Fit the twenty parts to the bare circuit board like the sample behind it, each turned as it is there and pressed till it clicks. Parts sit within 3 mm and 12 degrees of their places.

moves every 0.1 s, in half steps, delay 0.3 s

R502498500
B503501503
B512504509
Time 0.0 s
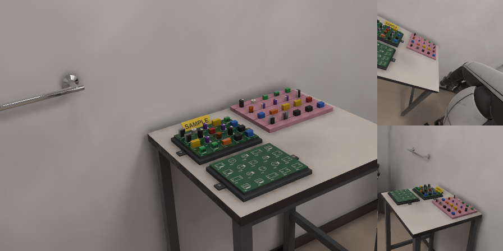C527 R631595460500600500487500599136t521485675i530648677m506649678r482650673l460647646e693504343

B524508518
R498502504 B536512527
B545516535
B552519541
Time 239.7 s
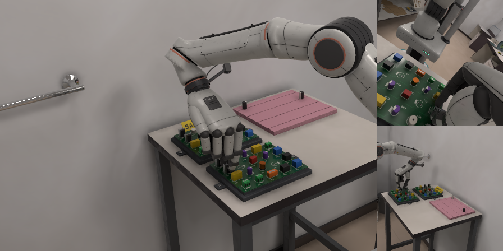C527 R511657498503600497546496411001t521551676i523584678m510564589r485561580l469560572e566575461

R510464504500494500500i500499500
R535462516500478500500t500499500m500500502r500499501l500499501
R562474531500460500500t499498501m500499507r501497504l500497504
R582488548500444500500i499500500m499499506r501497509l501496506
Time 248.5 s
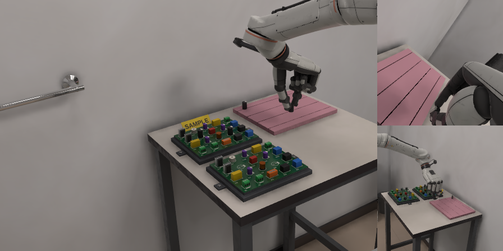C527 R563647559503600506584495553002t521550676i522582678m510565589r486560580l469560572e593556451

R468502409494576500500
R468500409494574500500
R468502411494574500500
R470502411496574500500
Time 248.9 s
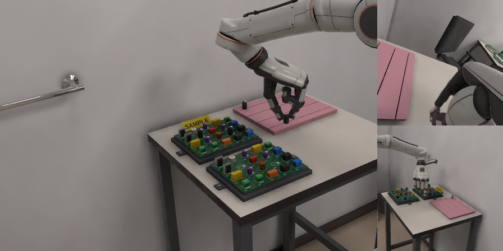C527 R556647540505600503600495501002t521550676i522582678m510565589r486560580l469560572e585561455

R470502411496576502500
R472500419496568502500
R477502429496560502500
R481514445494546502500
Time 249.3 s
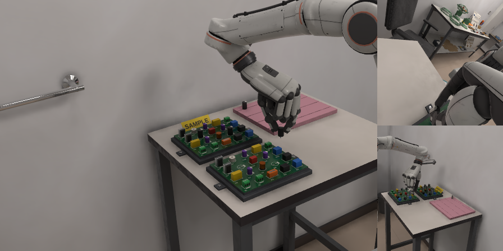C527 R548647521505600500585496448002t521550676i522582678m510565589r486560580l469560572e581563458

R488528463496530502500
R495534480496516502500
R500526492
R502514498
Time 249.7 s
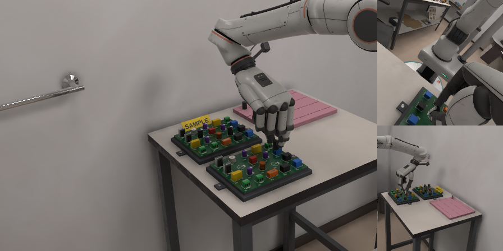C527 R543648506504600498555496416002t521550676i522582678m510565589r486560580l469560572e583562456

R502506498
R502500500500500502500
hold
hold
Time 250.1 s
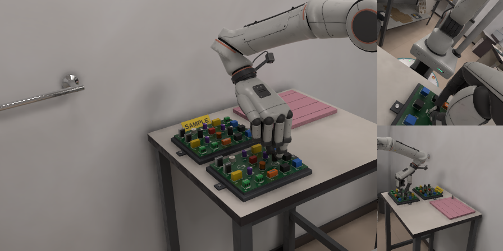C527 R541654503504600496549495413002t521550676i522582678m510565589r486560580l469560572e583562457

hold
R504498498
hold
R504498500
hold
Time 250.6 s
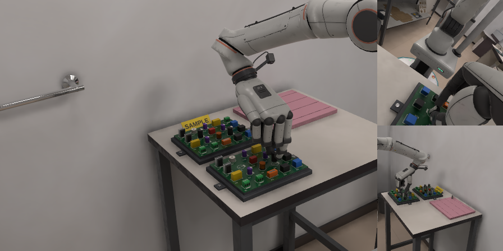C527 R541654504503600496549495413002t521550676i522582678m510565589r486560580l469560572e583562457

hold
R502500498500496500500
R502500498500492500500
R502502498500494500500
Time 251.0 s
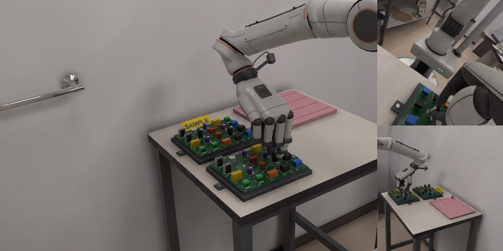C527 R542654504503600496549495413002t521550676i522582678m510565589r486560580l469560572e584562457

R502502498
R502502498
R502504498
R502504500
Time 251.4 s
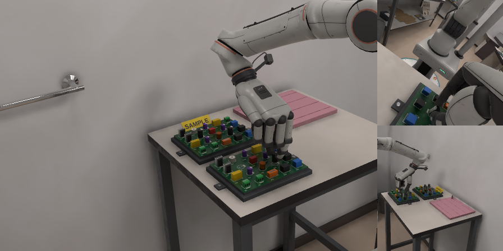C527 R542655504503600496552495415002t521550676i522582678m510565589r486560580l469560572e583562457

R502502500
R502500500
hold
hold
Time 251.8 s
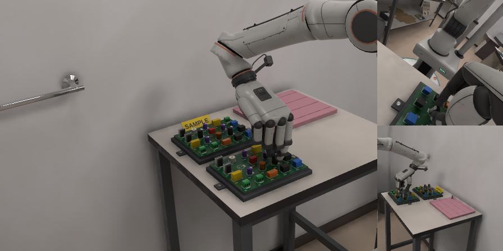C527 R542656503503600496552495415002t521550676i522582678m510565589r486560580l469560572e583562457

hold
Rt502520493i503480492m500499502r500500501l501499502
Rt504535485i506466483r500500502
R502504500t506544479i509457477r500500501l501499501
R502508500m500500499r499501499
R502510500i507457477l500500499
R502512500
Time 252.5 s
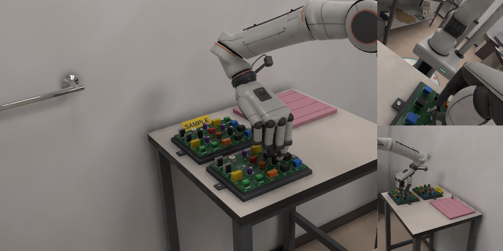C527 R542656503503600496552495415000t522551676i523581677m510564591r486560581l469559573e583563457

R500516502r500501499
R500520502
hold
hold
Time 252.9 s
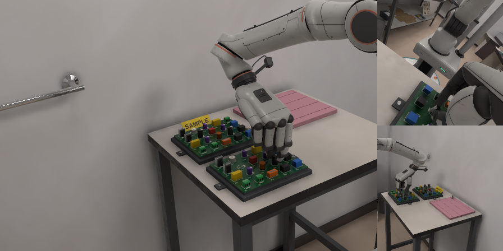C527 R542657503503600497552495415000t521552675i523582677m510564590r485561580l469559573e583563457

R502514500
R502506500
R502498500
R502492498
R502492498
hold
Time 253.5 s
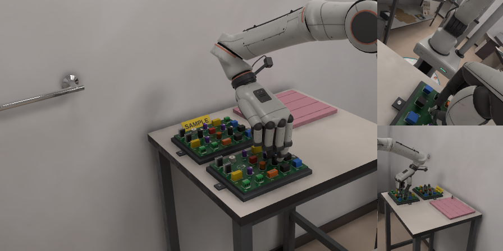C527 R542657504503600496552495415000t521553675i523582677m510564590r486561580l469559573e582563457

hold
Rt503523492i504477491
R502496500t500501500i500499500
Rt500499500i500501500
Rt500499500i499501500
Rt500499499i499501499
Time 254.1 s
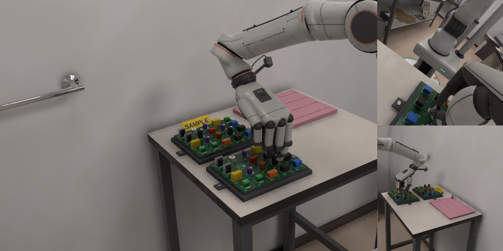C527 R542657503503600496552495415000t521552675i523582678m510564590r486561580l469559573e583563457

Rt500498499i499502499
R502496498t500501499i500499499
R502480500500498500500t501502500i500496499m499498515r500496513l501497511
R502466506500492500500t502514497i502485496m499498512r500496511l501497509
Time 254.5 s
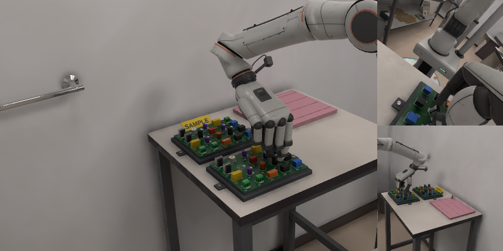C527 R542656504503600496552495415003t520550676i522585678m510564590r486561580l469559573e583563457

R499468522500476500500t504527491i505472489m499500506r500498505l501499505
R496478542500460500500t504532487i506469486m500500495r500501496l501501497
R495490558500444500500t499490504i498511504m500500503r500500503l500500503
R493498568500434500500i498511504m500498505r500500503l501498504
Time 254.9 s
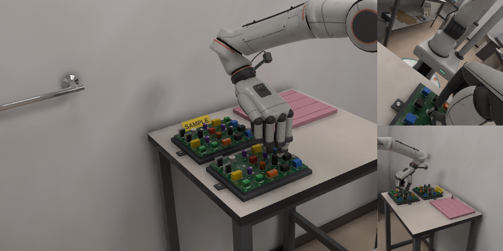C527 R542653504503600496554495416000t521553674i523580676m509561601r486557590l469556581e583562457

R493500572502430500500r500501504
R493500572502430498500t500494501m500501503r500500503l501500502
R493498572502430498500
R492500574504428500500
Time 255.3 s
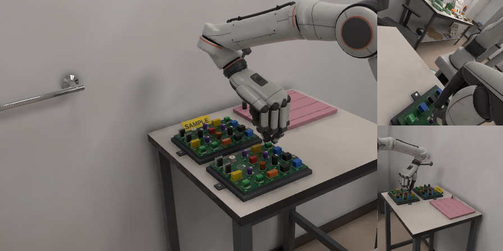C527 R541650516503600497582495443000t521553676i523581677m509561602r486557591l469556583e578566459

R492498574504428502500
R493498570504430502500
R493498572504430500500
R493498572504428502500
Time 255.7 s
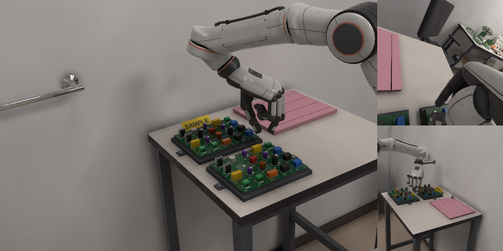C527 R539650532505600499599495491004t521548677i522585678m509562605r486558594l470556585e575568459

R493498572502428502500
R494496574504428502500
R494498574504430502500
R493496572504430504500
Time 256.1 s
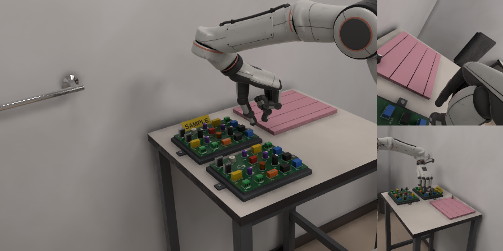C527 R538650548505600501591495542004t521548677i522585678m509562605r486558594l470556585e578565457

R493498572504428504500
R493496572504430504500
R493498572502430504500
R495498570502432504500
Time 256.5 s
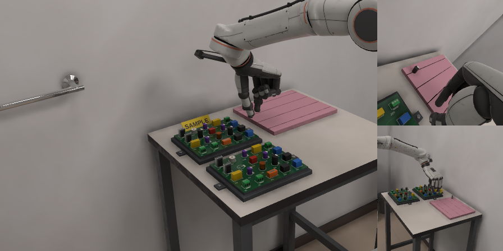C527 R536650564504600503557496582004t521548677i522585678m509562605r486558594l470556585e584561456

R497496564504438504500
R497494556504448506500
R496496552504452506500
R498498548504456504500
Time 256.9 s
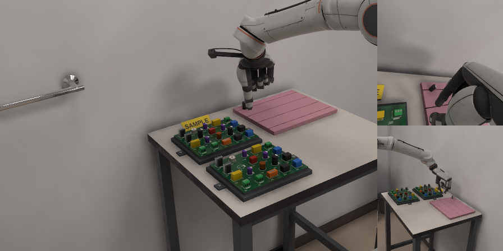C527 R534650580502600503508497600004t521548677i522585678m509562605r486557594l470556585e590561460

R498498546502458504500
R498496540502464504500
R500496532502472504500
R499496518502482504500
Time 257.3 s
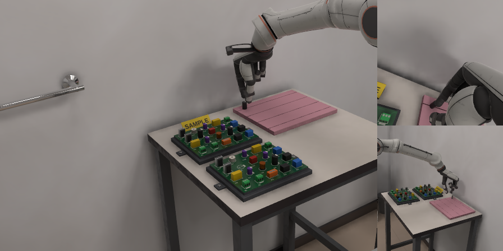C527 R533650591500600504472496596004t521548677i522585678m509562605r486557594l470556585e592565467

R500498508
hold
hold
R502512498i500501500
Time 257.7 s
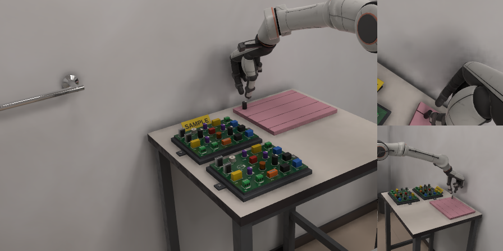C527 R533650598498600504452496587004t521548677i522585678m509562605r486557594l470556585e593569474

R504526498t500499500i500502500
R502534498
R502530498
R502524498
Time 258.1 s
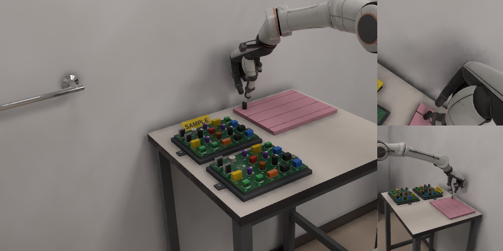C527 R533651598497600505451495587004t521548677i522585678m509562605r486557594l470556585e593569474

R502516498
hold
R500500498
Rt500503500i500497500
